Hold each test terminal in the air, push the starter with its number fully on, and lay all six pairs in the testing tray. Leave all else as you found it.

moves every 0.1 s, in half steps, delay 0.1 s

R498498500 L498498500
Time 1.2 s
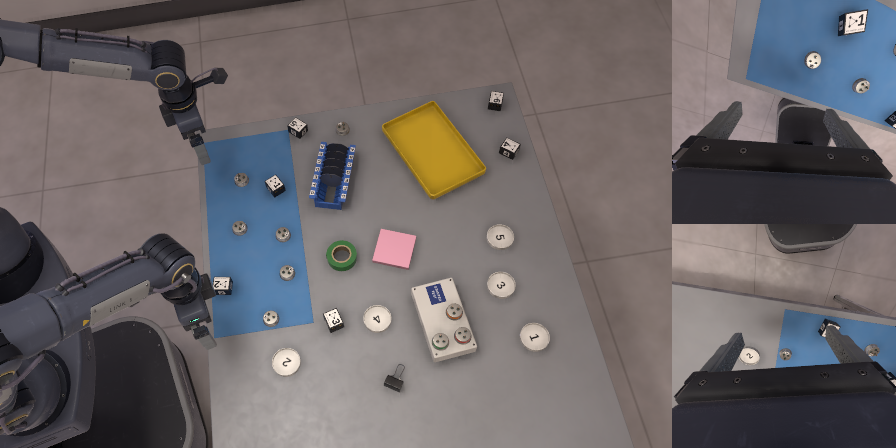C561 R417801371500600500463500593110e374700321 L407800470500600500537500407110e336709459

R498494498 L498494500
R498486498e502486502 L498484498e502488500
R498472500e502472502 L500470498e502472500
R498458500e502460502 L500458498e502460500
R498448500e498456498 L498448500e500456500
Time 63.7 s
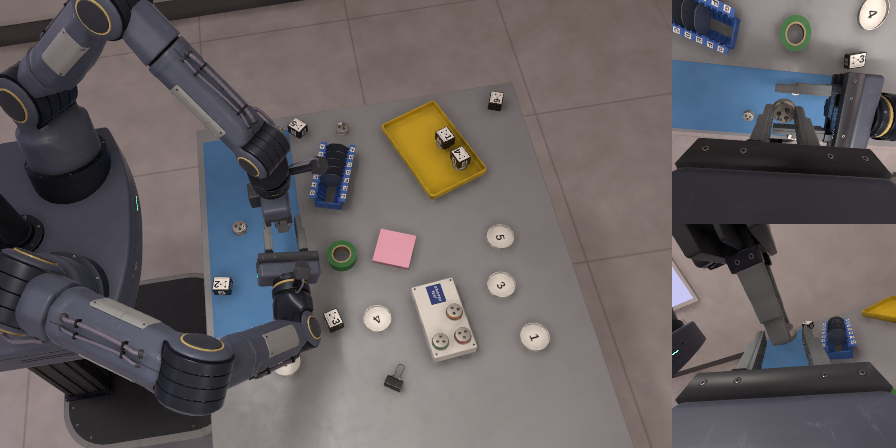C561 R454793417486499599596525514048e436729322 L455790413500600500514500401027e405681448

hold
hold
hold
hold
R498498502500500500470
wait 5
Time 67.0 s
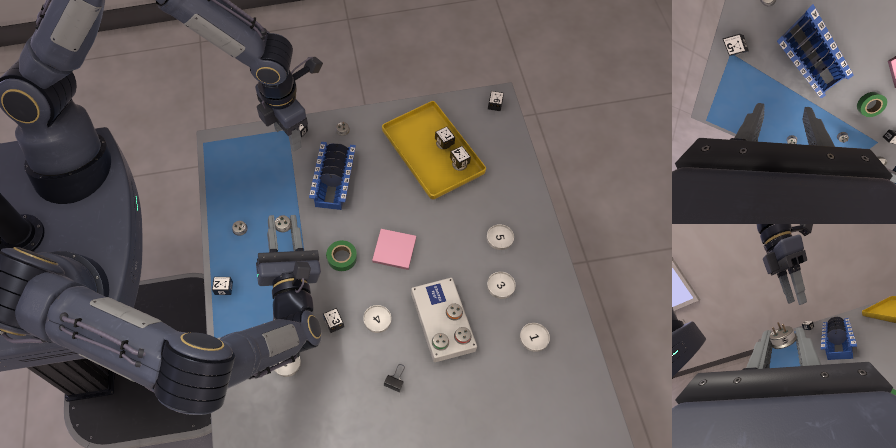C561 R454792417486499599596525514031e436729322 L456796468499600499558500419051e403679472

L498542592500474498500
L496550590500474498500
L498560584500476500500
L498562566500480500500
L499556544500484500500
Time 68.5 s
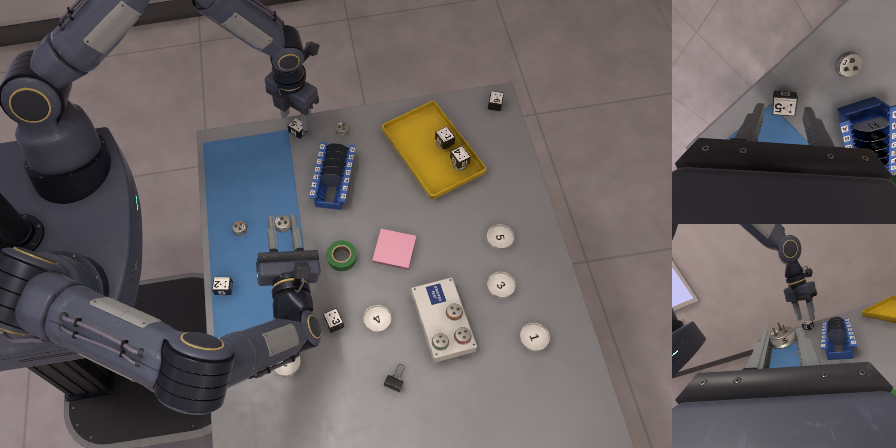C561 R454793417486499599596525514031e436729322 L456823495496600499579502439051e414697486

L498532500
L498520500
L500508500
L498502500
hold
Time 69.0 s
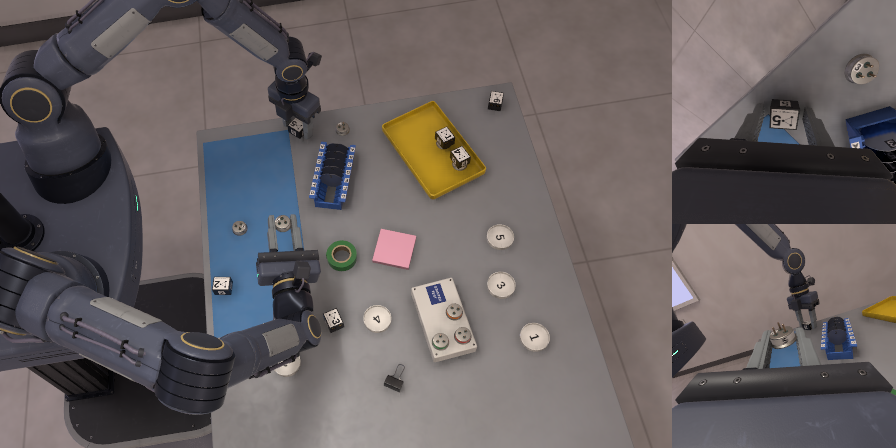C561 R454792417486499599596525514031e436729322 L456829495496600499579503439051e418704487

L498498500500500500467
hold
hold
hold
hold
hold
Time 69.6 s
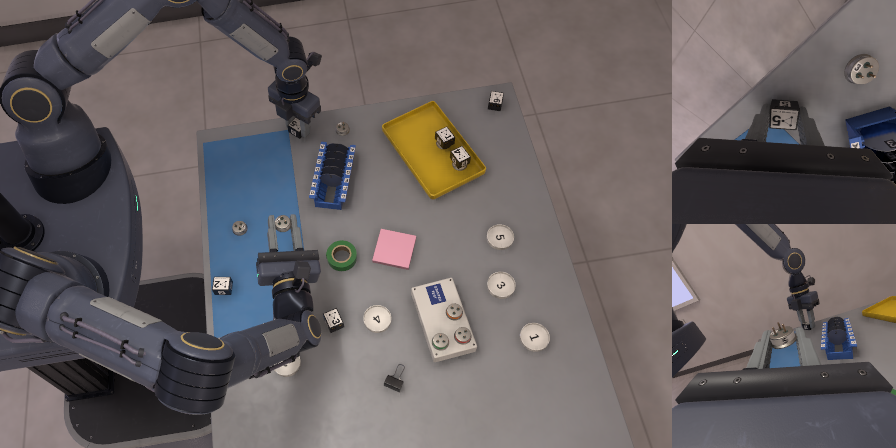C561 R454792417486499599596525514031e436729322 L456829495496600499579503439035e418704487

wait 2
L498470500500502500500
L498438498500506500500
L500412496500512498500
L498400494498518498500
L499398482498522500500
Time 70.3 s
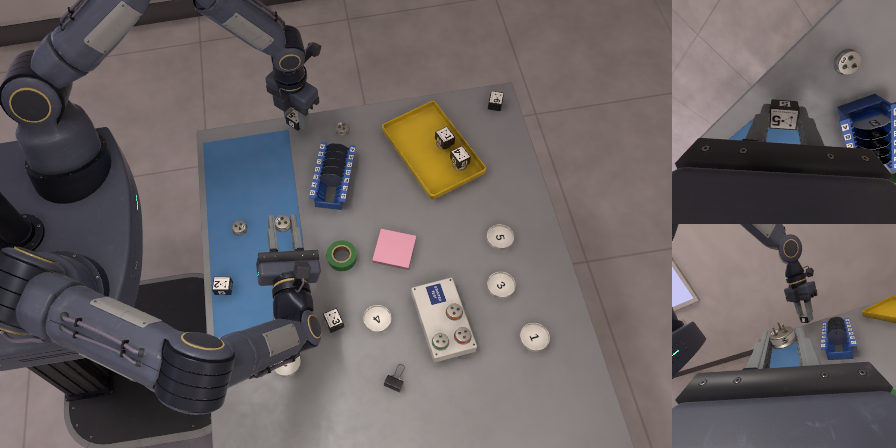C561 R454792417486499599596525514031e436729322 L456818495497600499577502436034e413696486

L498404464500522500500
L500416442500522500500
L499430424500522500500
L498446412500522498500
L497460402498522498500e484478469
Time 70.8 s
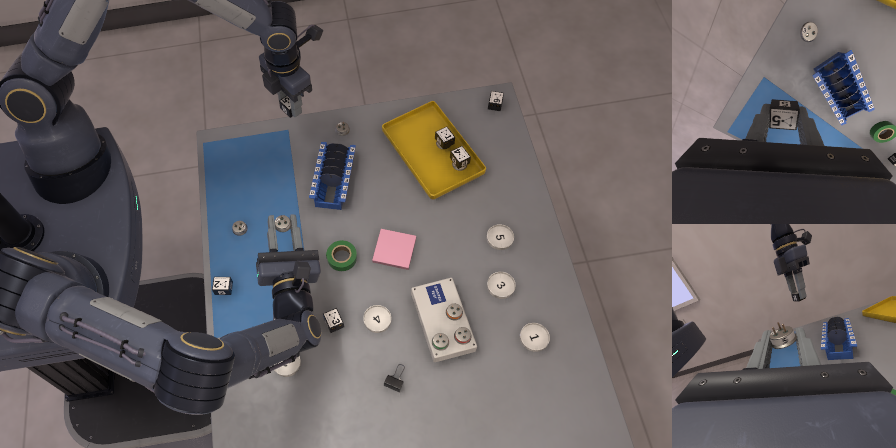C561 R454792417486499599596525514031e436729322 L456795484497600499562501422034e402681481

L497468400498522500500e492486468
L499470400500522500500
L499470396500522498500
L497472398500522498500
L497472398498522498500
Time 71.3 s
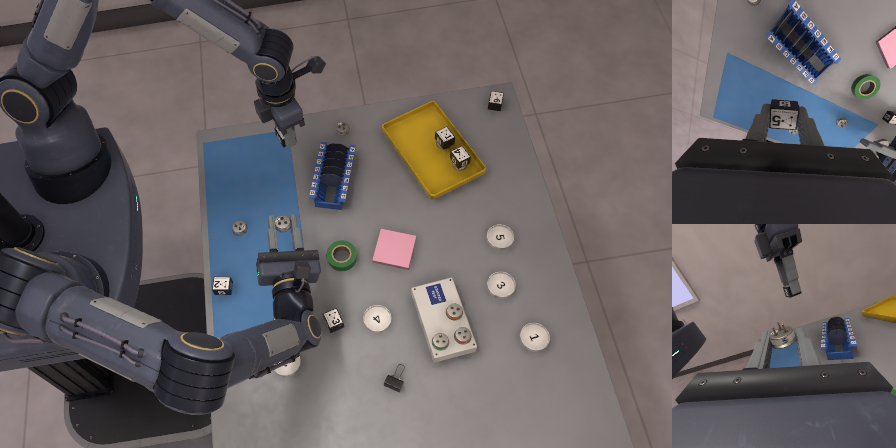C561 R454792417486499599596525514031e436729322 L456786457498600500545500411034e399676471

L499474398498522498500
L499480398500522500500
L497486396500522500500
L497496398500522498500
L498504406498520498500
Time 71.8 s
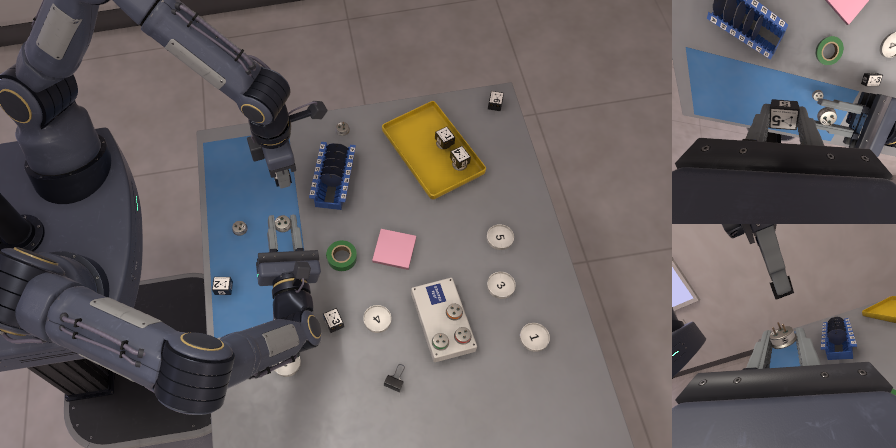C561 R454793417486499599596525514031e436729322 L455781430499600500527500404034e400675459

L497506428498516498500
L499504450498510498500
L498502474500506498500
L497500492500502500500
hold
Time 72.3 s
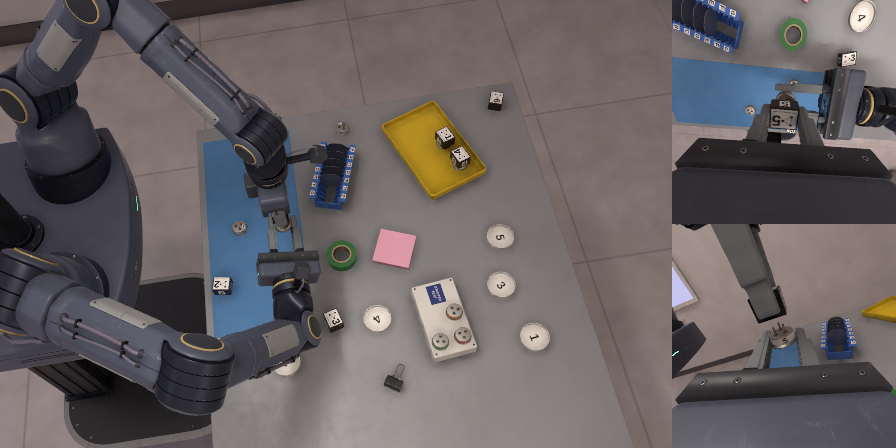C561 R454792417486499599596525514031e436729322 L455782413500600499514499401034e402678450

hold
B501500500
B508497500
B521493499
B536489498
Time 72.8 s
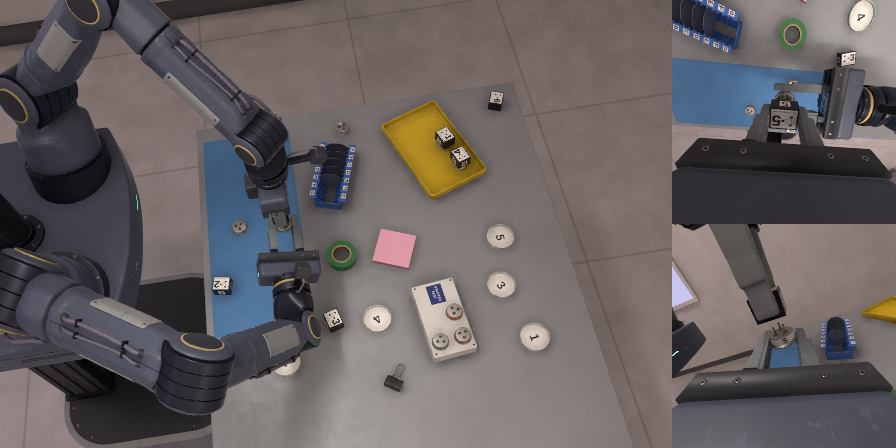C561 R455792417486499599596525514031e437729322 L456782413500600499514499401034e403678450

B547485498
B554483498
B555482498
B552484498
B542487498
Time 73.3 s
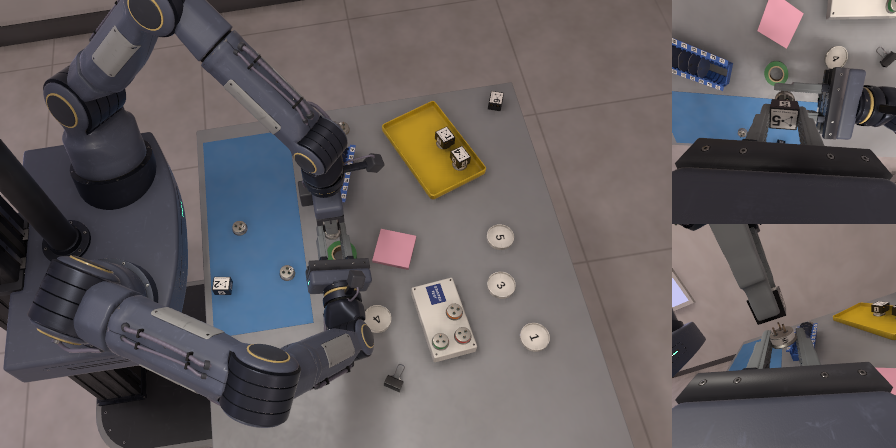C561 R477793412486499599596525513031e461729317 L478782408500600499513499401034e429678445

B530490499
B514495500
R492496501 L492496503
hold
hold
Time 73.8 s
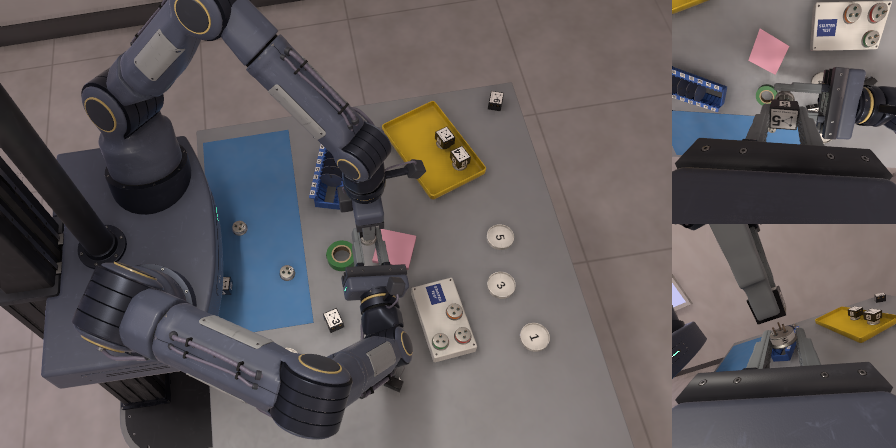C561 R494792409487499599596525513031e474729314 L494782405500600499513499401034e442678443

hold
hold
hold
hold
L498506500
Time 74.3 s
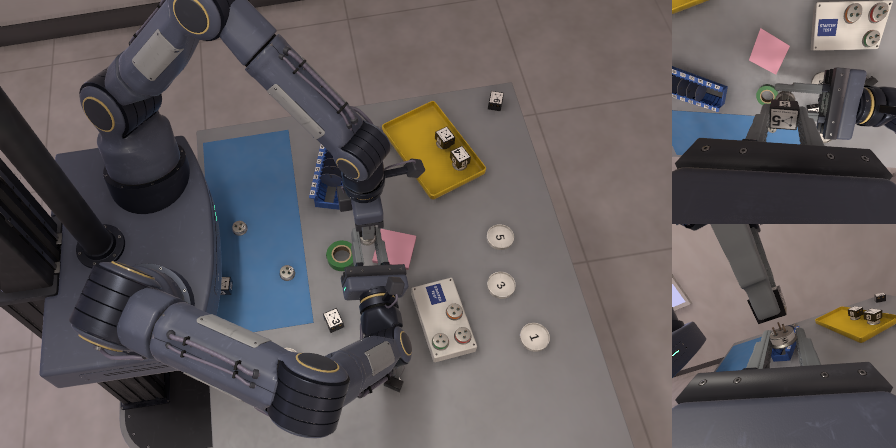C561 R494793409487499599596525513031e474729314 L495782405500600499513499401034e442678443

L498516498502500498500
L498516500
L498512500
L498510502
L498512502
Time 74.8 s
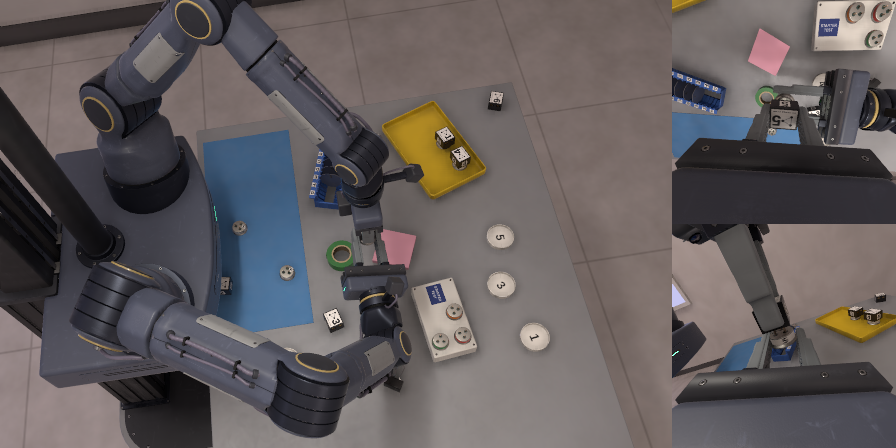C561 R494793409487499599596525513031e474729314 L495785404501600500513500401034e443679441

hold
hold
hold
L498512500
L498522500
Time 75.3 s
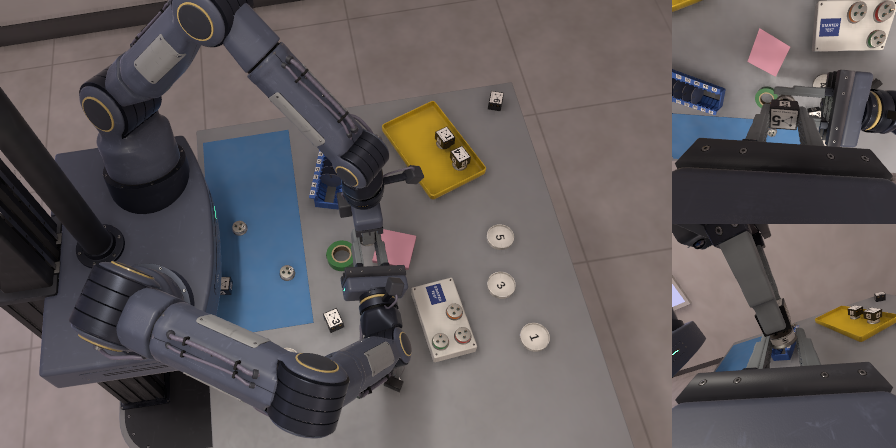C561 R494793408487499599596525513031e474729314 L495786405501600500513500401034e443680441

L496526502
L496528502
L496528502
hold
L496508502
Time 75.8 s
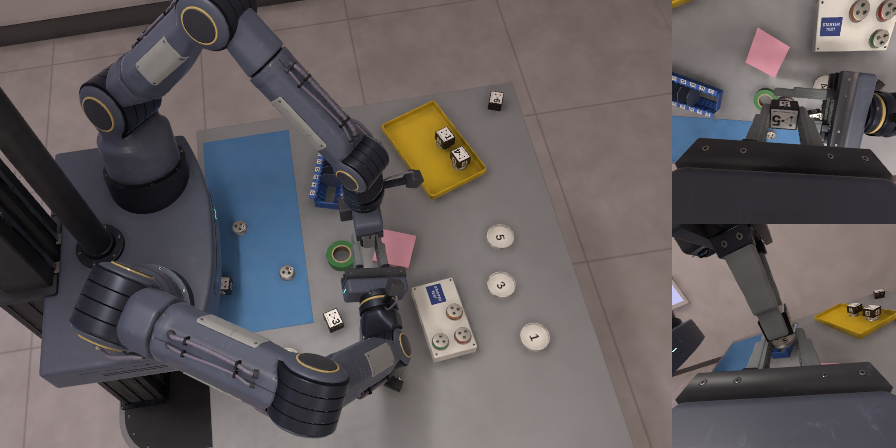C561 R494794408487500599596526512031e474730314 L495789404501600500513500401034e445681440

L496496504
L496486502
L498484502
L498488500
hold
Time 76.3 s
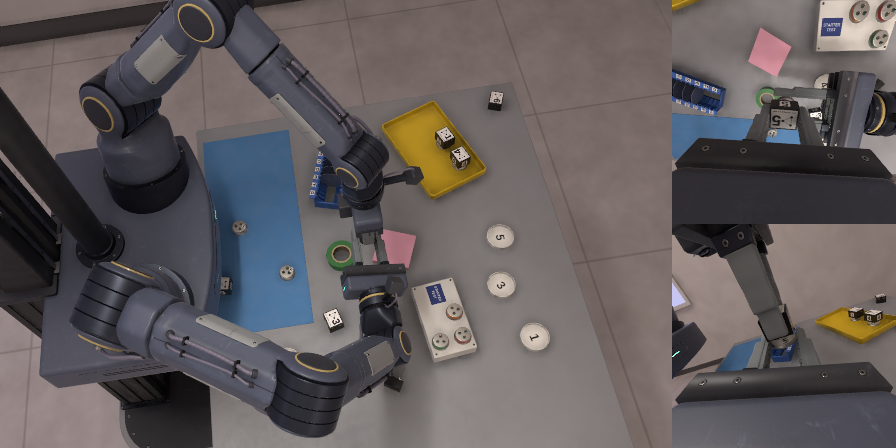C561 R494792409487498599596525513031e474729314 L495787405500600501513501401034e444680441

hold
R498498502500500500500
hold
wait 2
R498498502
hold
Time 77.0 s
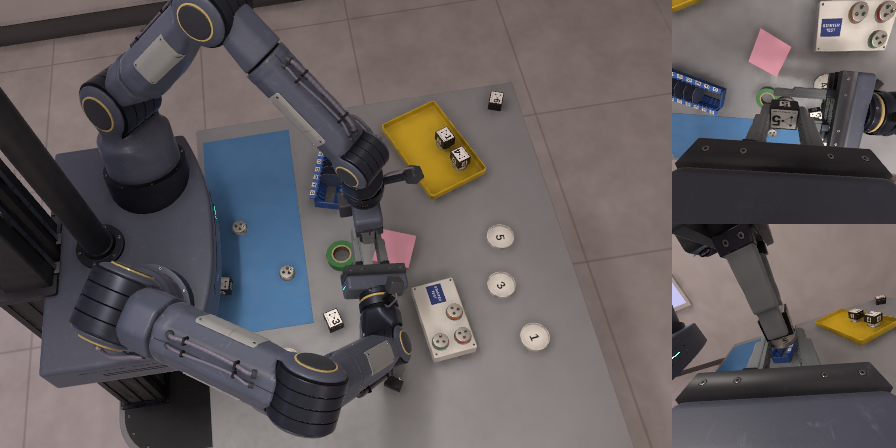C561 R494791409487498599596525513031e474729314 L495786405501600501513501401034e443680441

hold
hold
R498500502500500500517
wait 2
L496500500498500500500
hold
L498498502
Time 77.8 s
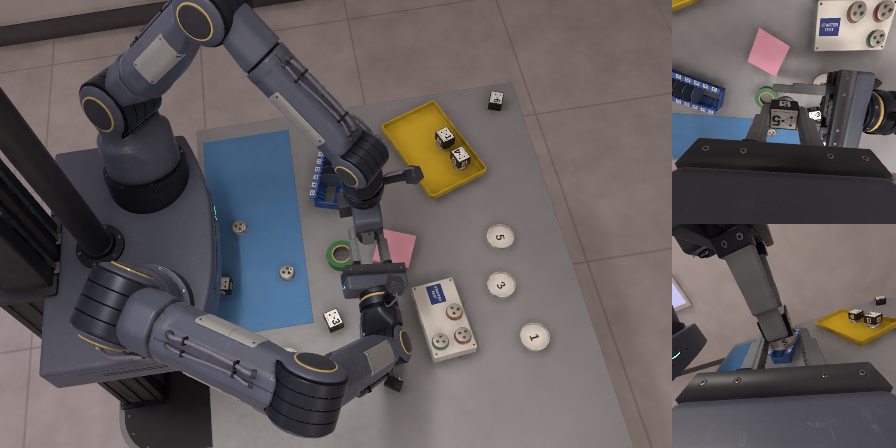C561 R494791409487498599596525513047e474728314 L495786404501600500513500401034e443680441

L498498502
L495496518
L491494545
L495492575502498500500
L502492596502496500500
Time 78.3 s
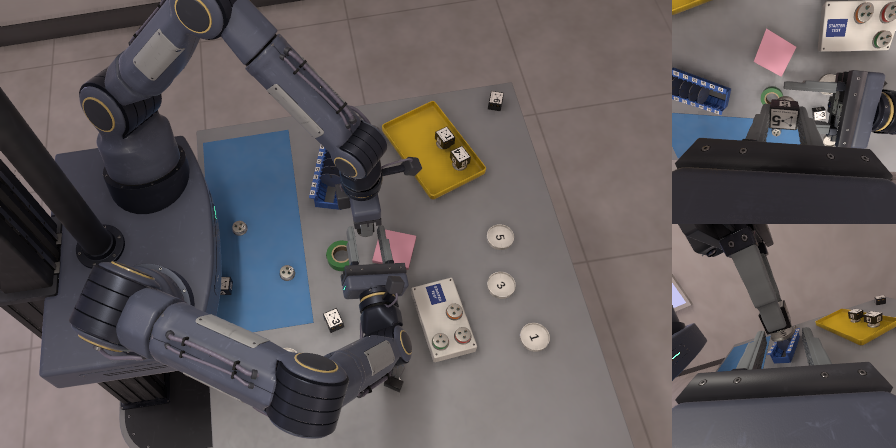C561 R494791409487498599596525513048e474729314 L494786408501600500513500401034e442678443

L515500603500492500500
L531512606500490500500
L541520605500488500500
L545522601500488500500
L545520603500488500500
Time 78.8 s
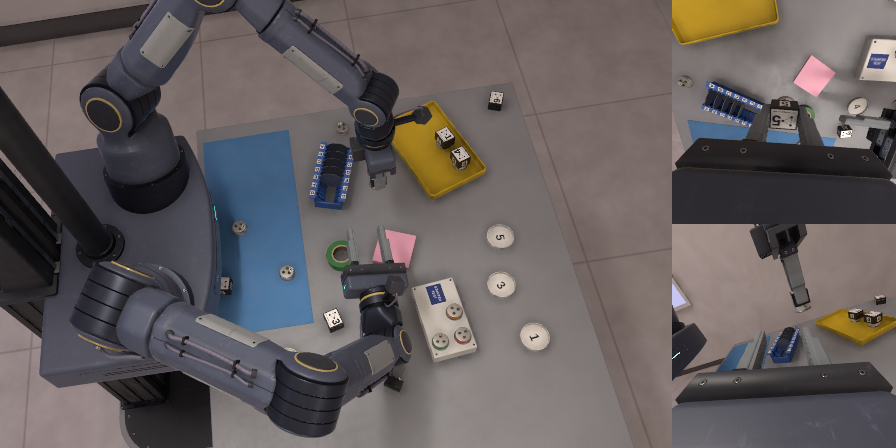C561 R494791409487498599596525513048e474729314 L502788437500600500521500402034e444679457

L545520603502490500500
L547520603502490498500
L545522601500488498500
L545522603500488500500
L545522603500488500500
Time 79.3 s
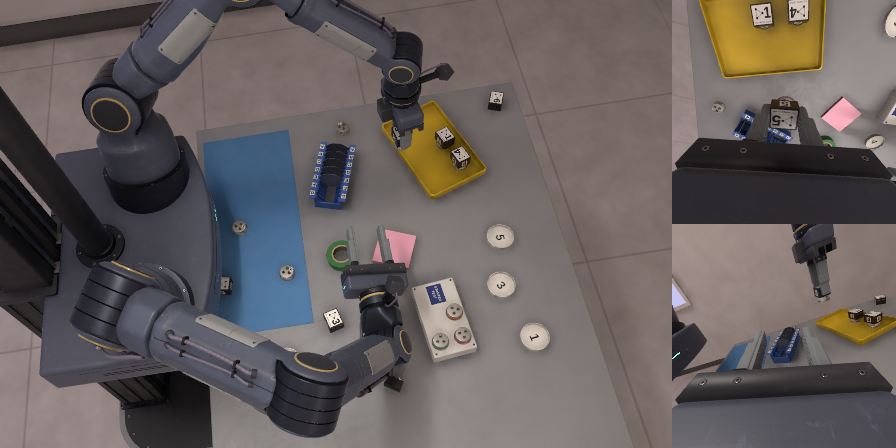C561 R494791409487498599596525513048e474728314 L513793461500600500530500405034e450687468

L545520599500490498500
L545520601500490498500
L543532595500488498500
L540552587500488500500
L528572564500490500500
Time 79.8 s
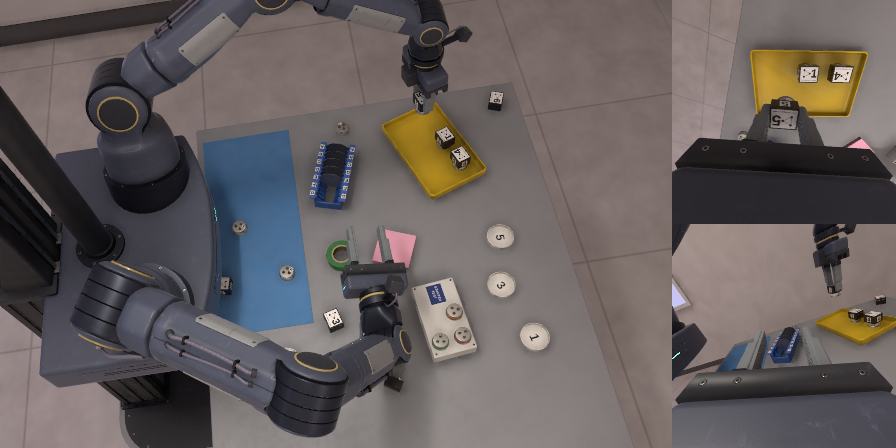C561 R494791409487498599596525513048e474728314 L526800488500600500540500408034e458703479

L517588539502492498500
L507588516502494498500
L500572502
L498554498
L498530500
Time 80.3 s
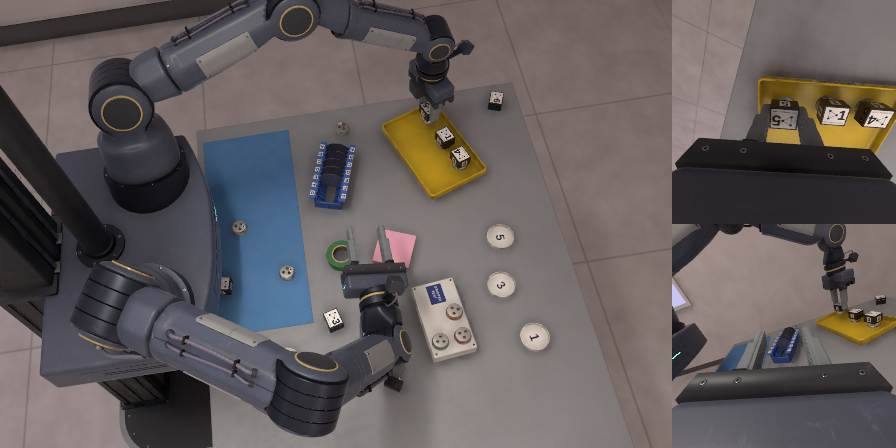C561 R494791409487498599596525513048e474728314 L531822497500600500546500411034e464722482

L498516500
hold
L498500498
hold
L498500498500500500510
hold
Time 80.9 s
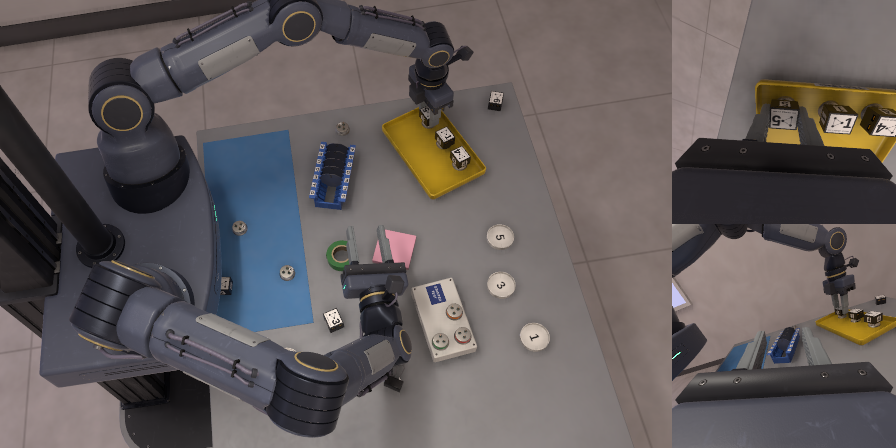C561 R494791409487498599596525513048e474728314 L531825497500600500546500411034e465726482

hold
hold
hold
hold
L498466500
L496434500
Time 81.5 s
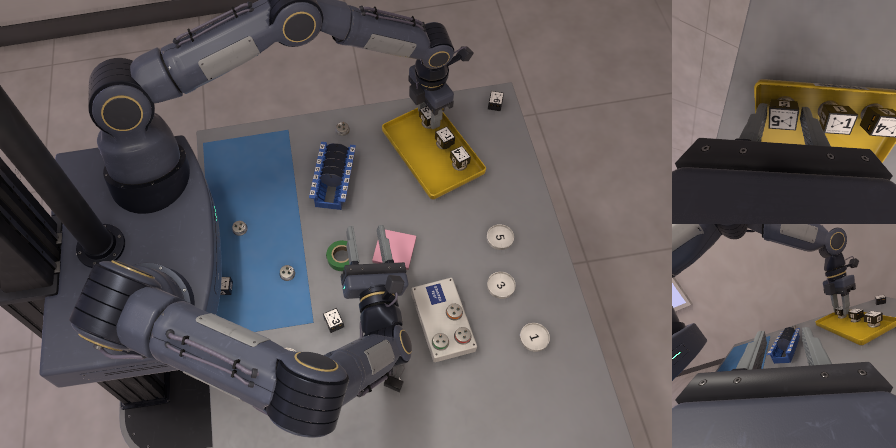C561 R494791409487498599596525513048e474728314 L531825497500600500546500411044e465726482

L490406499500498500500
L478404497500496500500
L448424498500496500500
L412458496500496500500
L391484495500496500500
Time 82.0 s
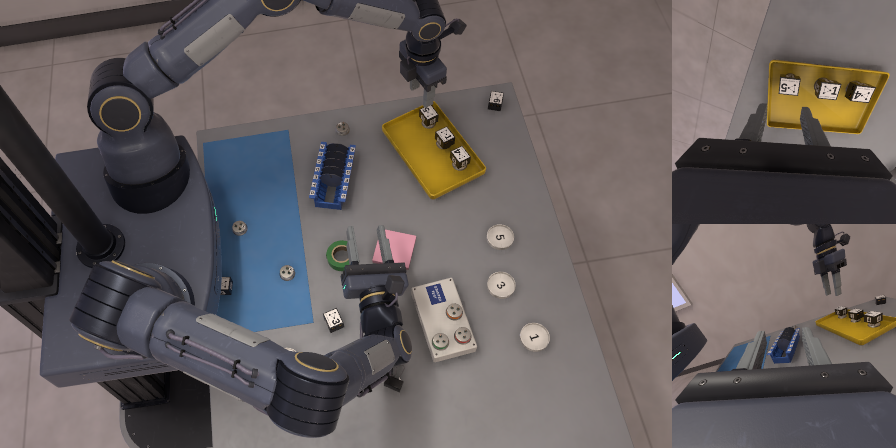C561 R494791409487498599596525513048e474728314 L523805497501600501548500412044e459707482

L387498496498496502500
L387508494498496502500
R498500500 L385514496500496502500
L395528495500496500500
L405542494500496500500
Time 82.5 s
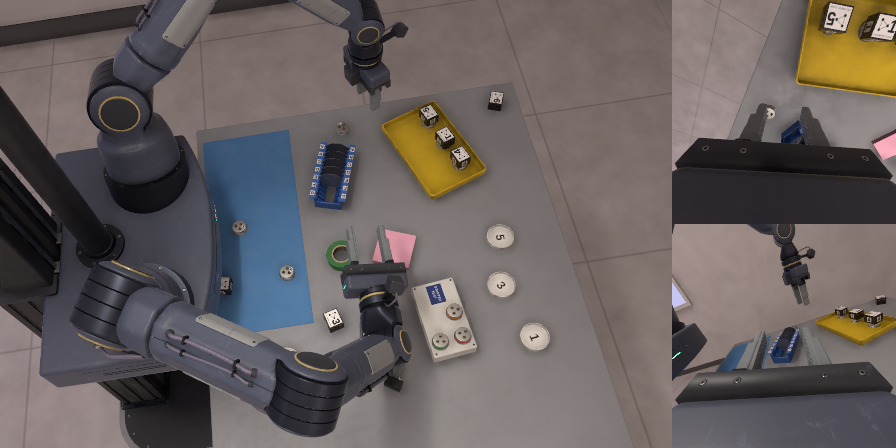C561 R494791409487498599596525513048e474729314 L494806496501600500551500414044e445689485

L430552497500496502500
L458548497
L478530499
L490510501
hold
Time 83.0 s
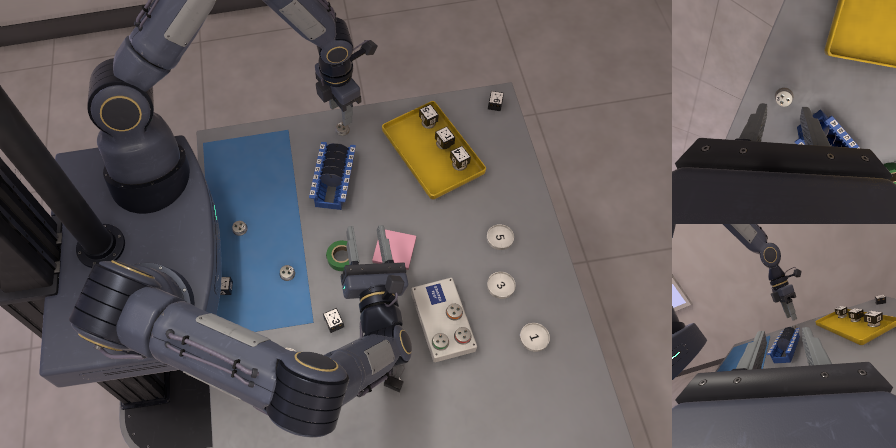C561 R494791409487498599596525513048e474729314 L481817495500600500553500415044e444689487

hold
L500522498
L498544498
L498552500
L500544500
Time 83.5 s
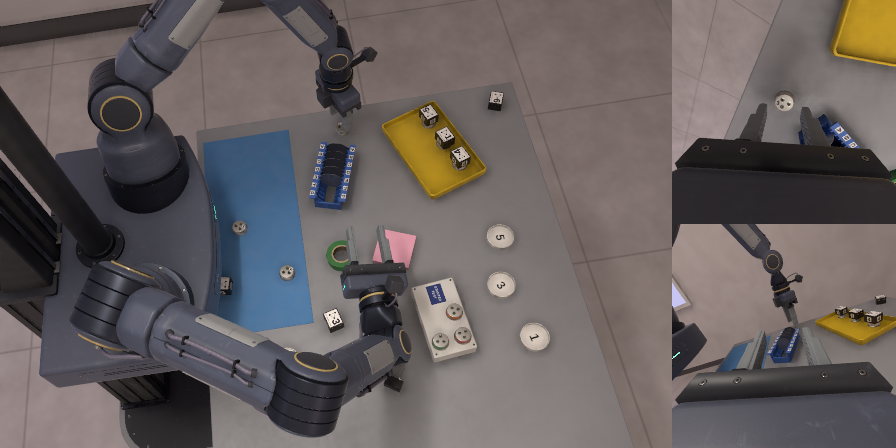C561 R494791409487498599596525513048e474729314 L481823495500600500553500415044e447693487

L500532498
L498520498
hold
L498502500
hold
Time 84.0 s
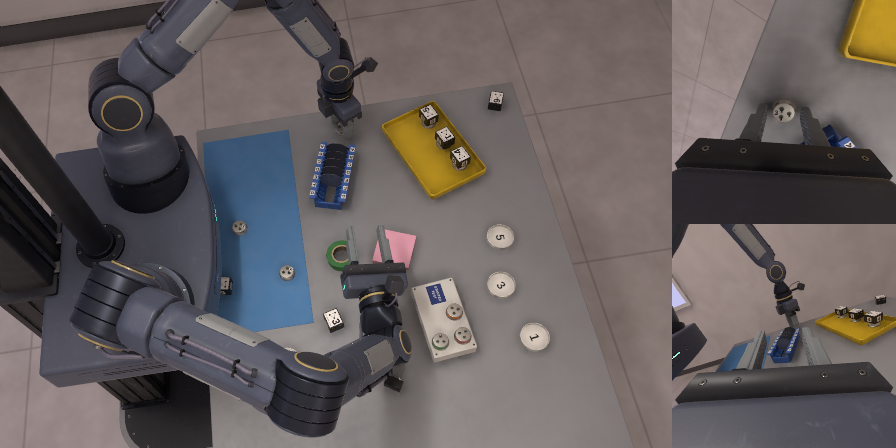C561 R494791409487498599596525513048e474729314 L481830495500600500553500415044e451699488

L500498500498500498474
hold
L498498500500498500500
hold
hold
hold
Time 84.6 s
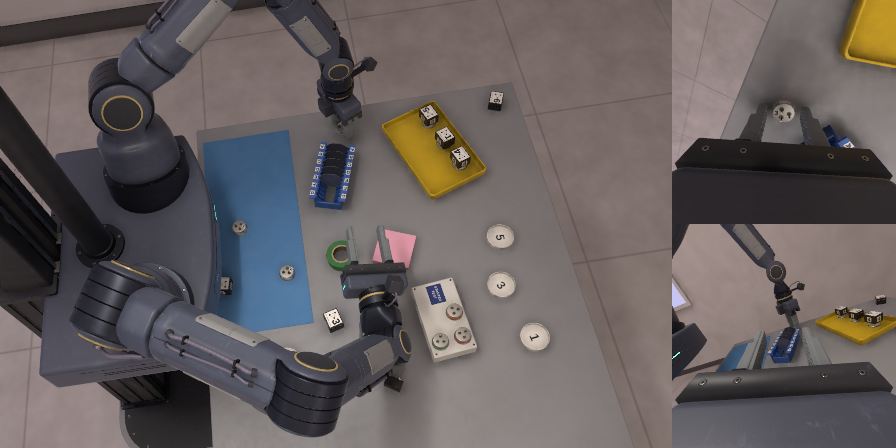C561 R494791409487498599596525513048e474729314 L481830495500600500553500415044e451699489

hold
hold
hold
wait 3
L498468500500502500500
L498434498500504500500
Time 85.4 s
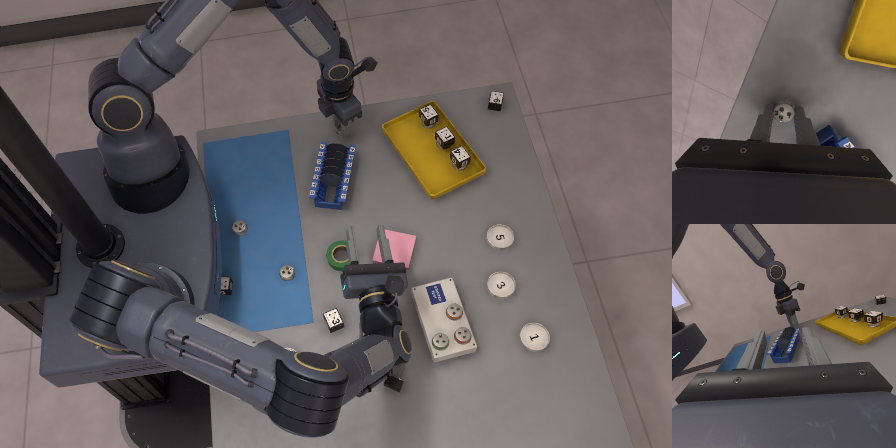C561 R494791409487498599596525513048e474729314 L481830495500600500553500415027e451699489

L500404496500508500500
L497396490500510500500
L502394474500512500500
L505404452500514500500e450444475
L511422427500514502500
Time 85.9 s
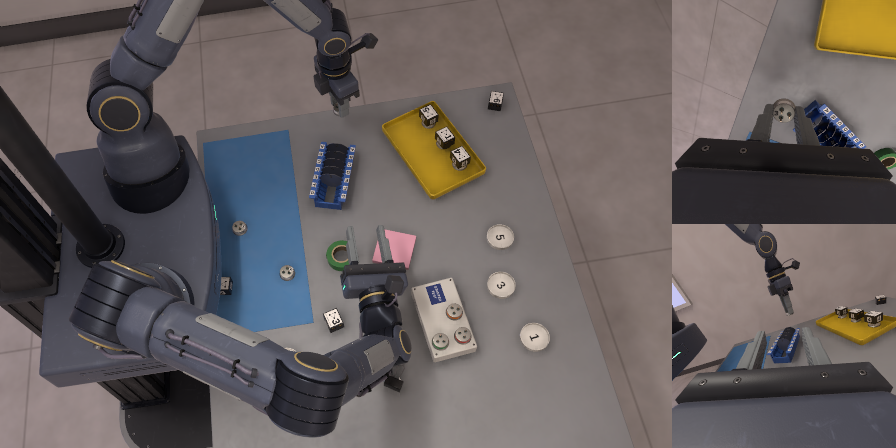C561 R494791409487498599596525513048e474729314 L482807492501600500547500412027e438683485

L514442407500514502500
L515462395500514500500
L515476393500514500500
L515484391498514500500
L517484391498514500500
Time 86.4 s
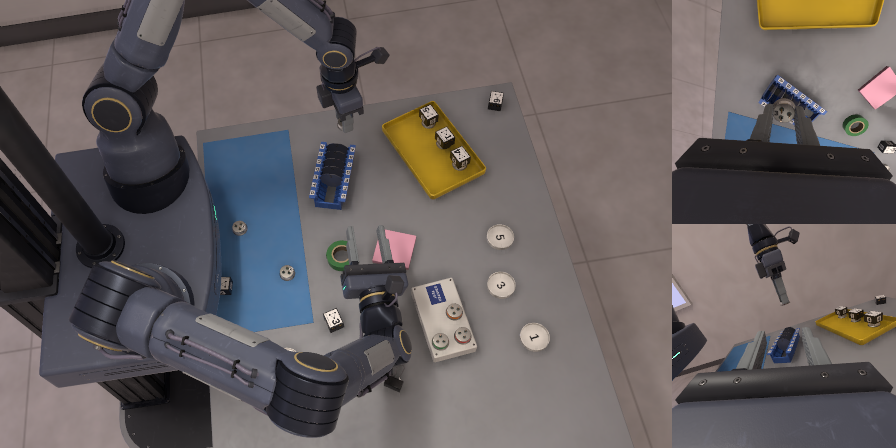C561 R494791409487498599596525513048e474729314 L485793469500600500535500406027e434675474

L515482393500512500500
L515482391500512500500
L515482391498514498500
L515484393498514498500
L515486393500514500500
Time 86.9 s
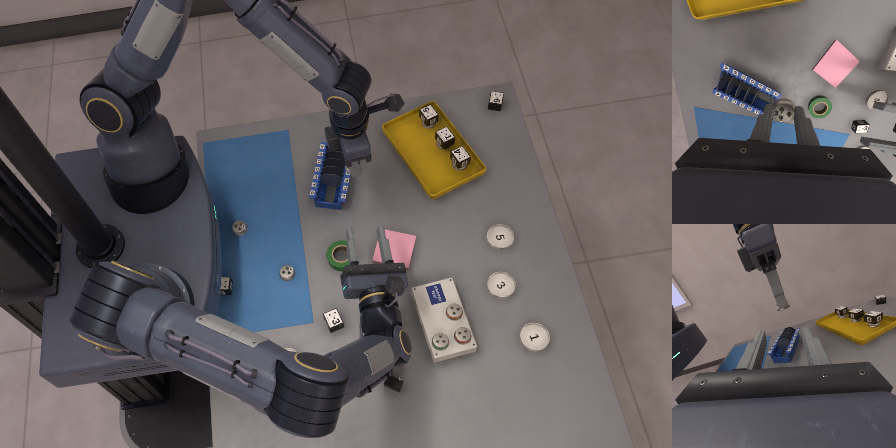C561 R494791409487498599596525513048e474729314 L489789439500600500523500403027e438674460

L517490389500514500500
L515500393500510500500
L513508403500506500500
L509512425
L505508450498502498500
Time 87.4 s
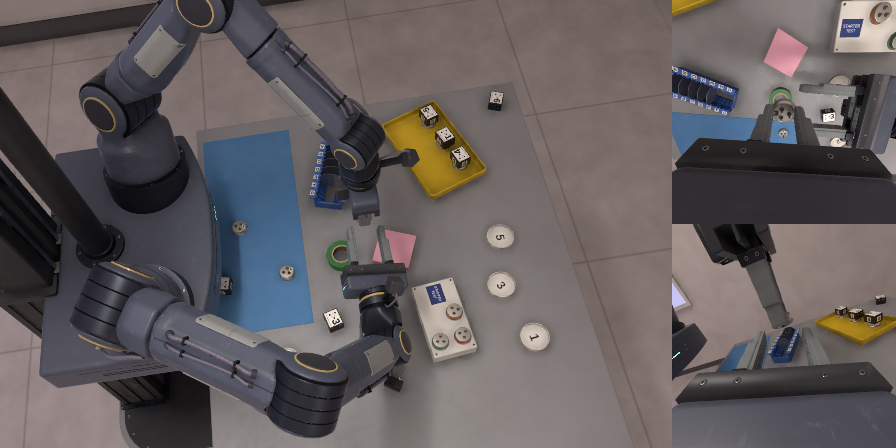C561 R494791409487498599596525513048e474729314 L494788411500600500514501401027e443679444

L500504474
hold
hold
hold
hold
R498498502500500500470
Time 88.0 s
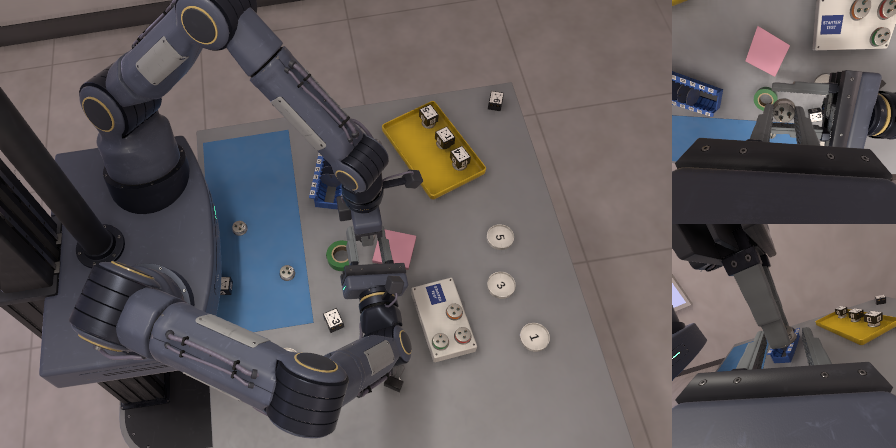C561 R494791409487498599596525513048e474729314 L494789404500600500513500401027e445681440

hold
hold
hold
hold
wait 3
B500497500
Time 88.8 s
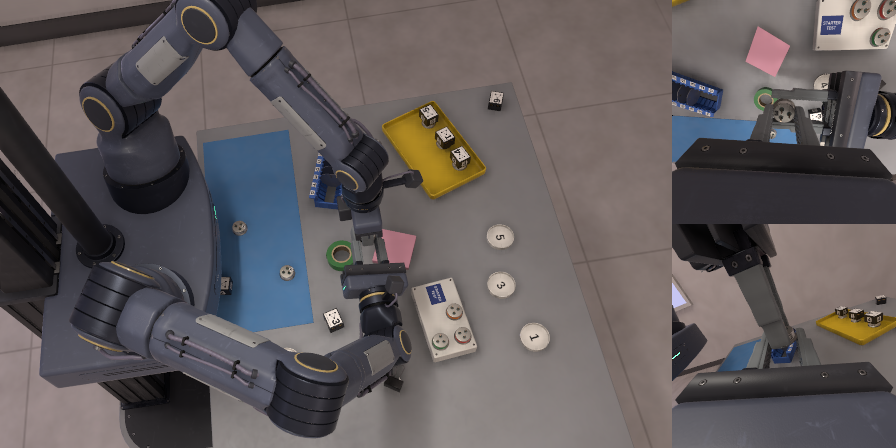C561 R494791409487498599596525513031e474729314 L494789404500600500513500401027e445681440

B500486500
B500472500
B499458500
B499447500
L498498496 B499441500
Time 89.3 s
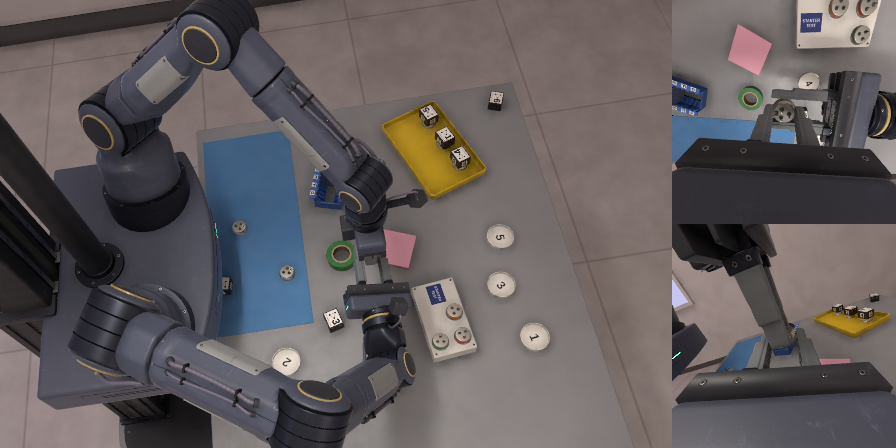C561 R495791396487498599596525513031e475729304 L496789392500600499513499401027e446681430

B499438500
B499440500
B499446501
B500457500
B500472500
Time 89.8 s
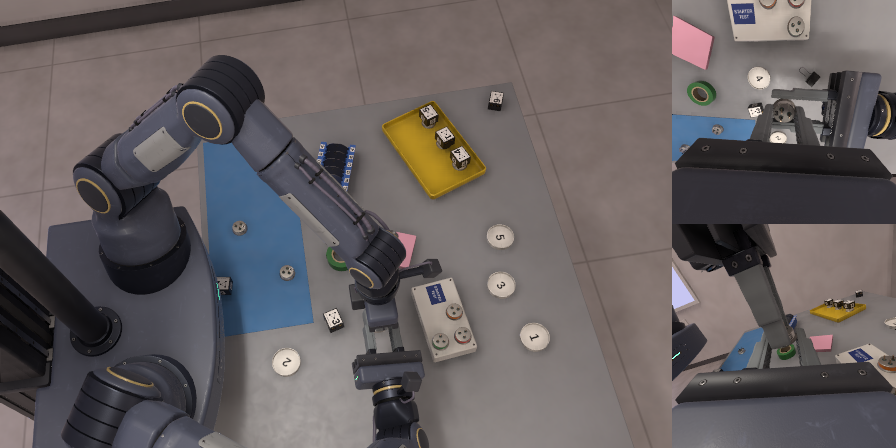C561 R499791365487498599596525514031e479729273 L499789361500600500513500401027e449681400

B500486500
hold
hold
hold
hold
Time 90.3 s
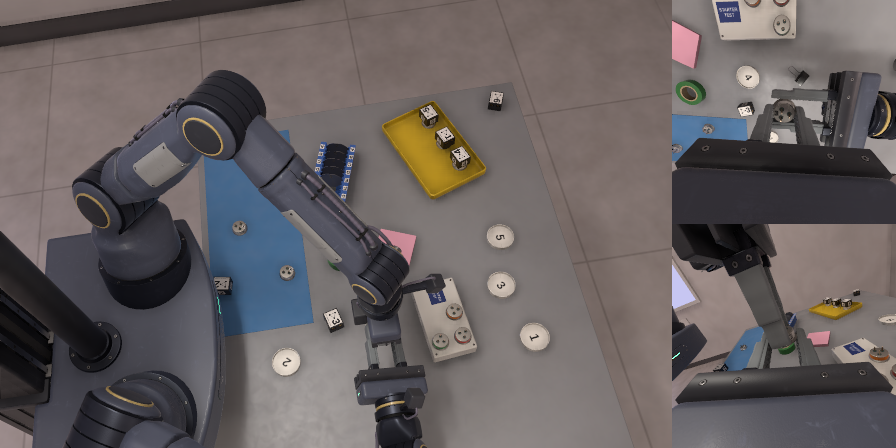C561 R499791361487498599596525514031e480729266 L500789357500600499513499401027e450681392

R498498500 L498498500500500500512
hold
hold
hold
hold
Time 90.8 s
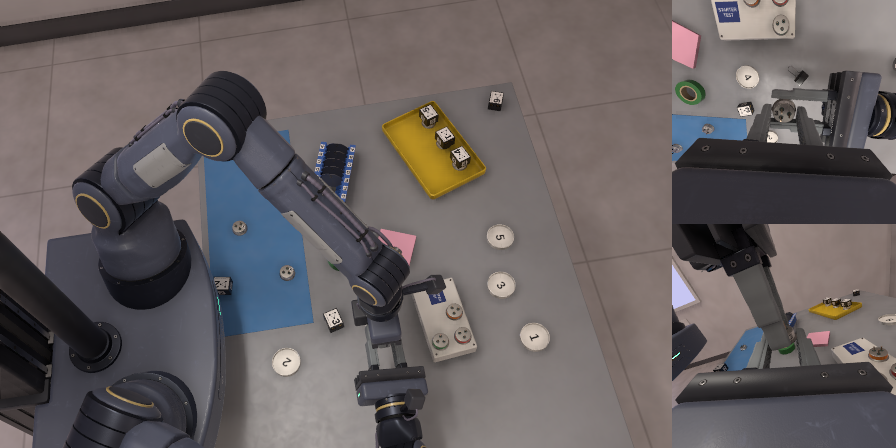C561 R499791361487498599596525513031e480729266 L500789356500600500513500401039e450681392

hold
L496486502
L494456502
R498500494 L481440513500496500512
R502502474 L451456539500490500500
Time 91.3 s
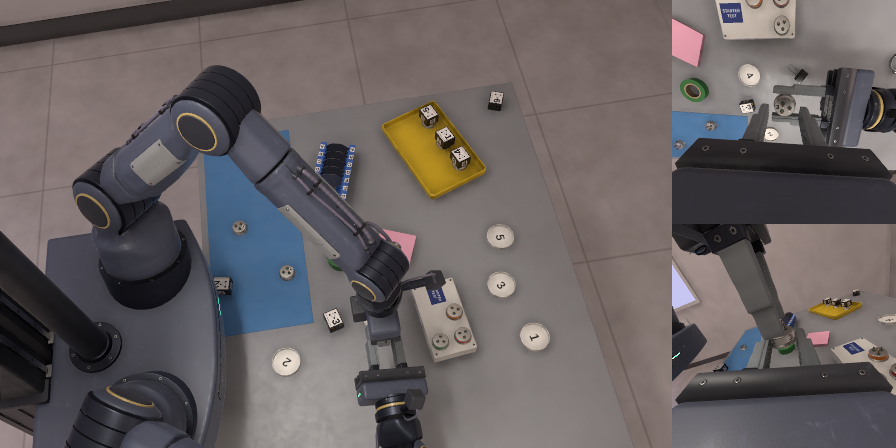C561 R499791361487498599596525513031e480729266 L500786357500600500513500401039e448679393

R507504453 L428492563500486500500
R510506441498500500500 L426534565500484500500
R510508439 L438566554500484500500
R508508447498500498500 L451592543500484500500
R504504466 L464600531500484500500
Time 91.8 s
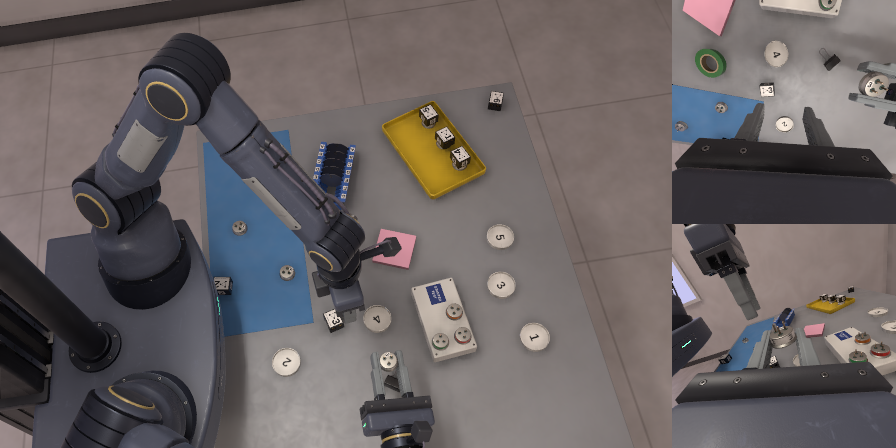C561 R501793347487499599596525513031e477728261 L483790371501600499526499403051e440672400

R501500484 L470604526500484500500
L472598524500486500500
L475582520500488500500
L483556513500492500500
L489528509
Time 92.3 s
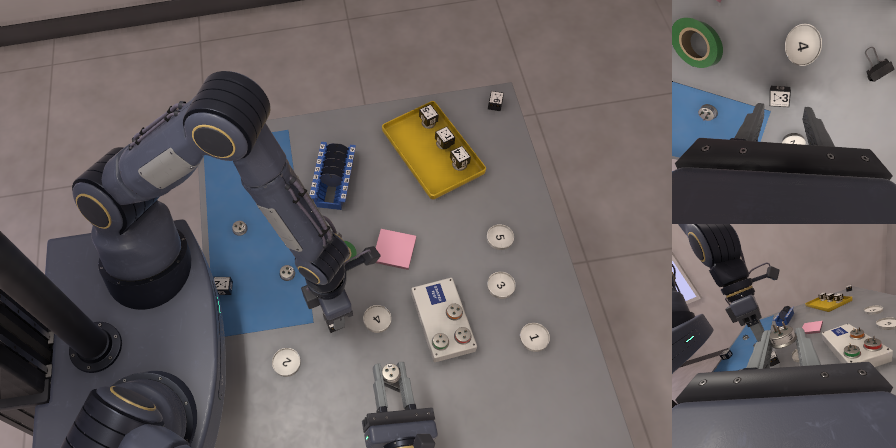C561 R502793344487500599596525513031e476728260 L477813376500600500537500407051e452682393

hold
hold
hold
L500522500
L500544500
L498554500
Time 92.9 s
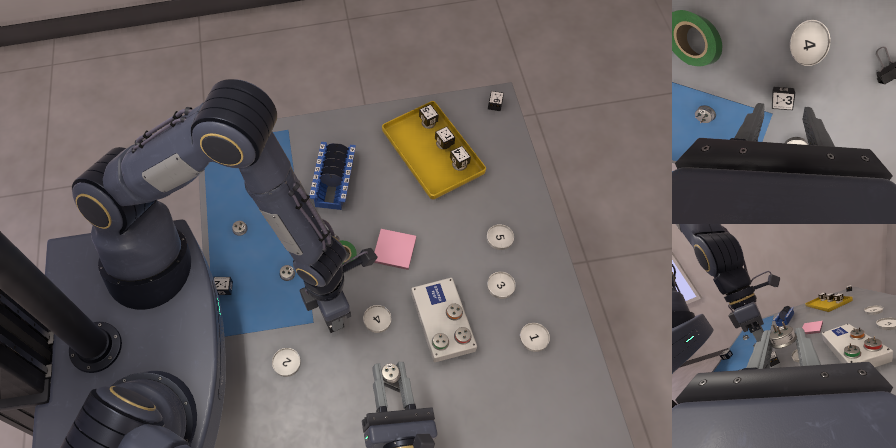C561 R502793344487499599596525513031e476728260 L476817377500600500539500408051e454685391

L498546502
L498532502
L498518502
L498508502
hold
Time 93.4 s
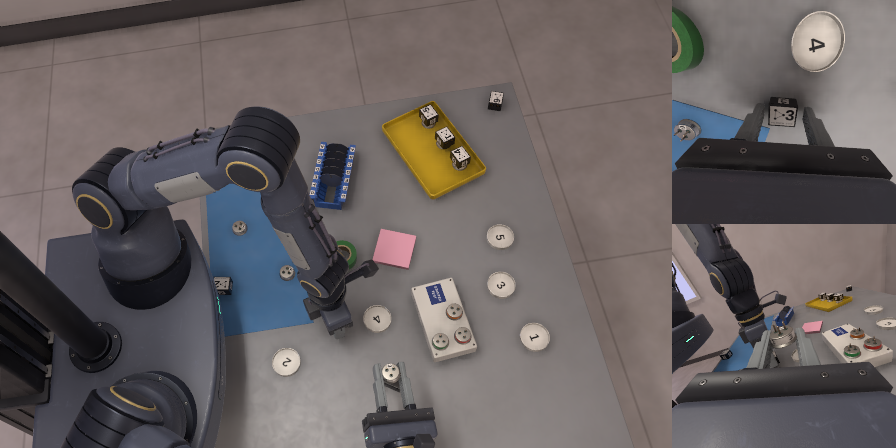C561 R502793344487500599596525513031e476728260 L476828377500600500539500408051e460694387

hold
L498498500500500500467
hold
hold
hold
hold
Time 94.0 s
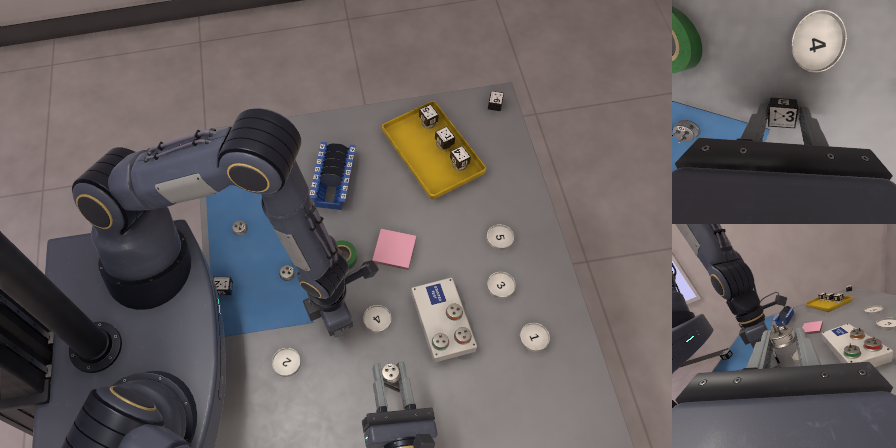C561 R502793344487499599596525513031e476728260 L476829377500600500539500408035e461694387

hold
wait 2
L498470500
L498436498500502500500
L500408496498506500500
L502398496498510500500
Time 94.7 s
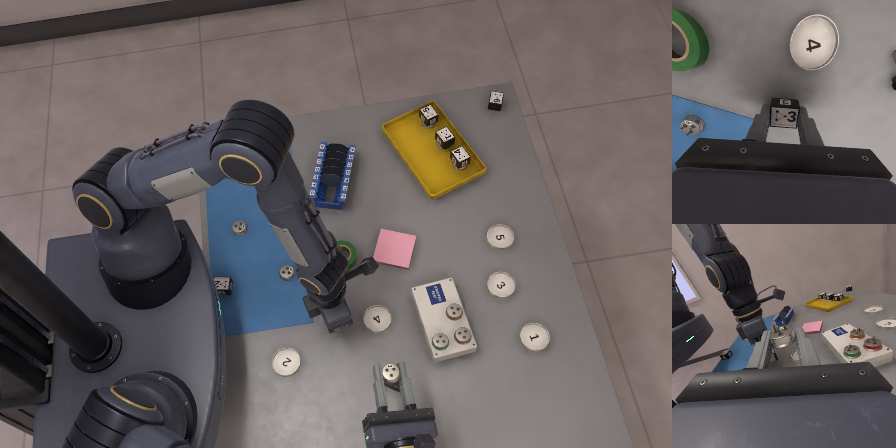C561 R502794344487499599596525513031e476728260 L476825377500600500539500408034e457689389

L505396490500512500500
L513396479500512498500
L526404464500512498500
L533416452500510500500
L544428437500510500500e494496498
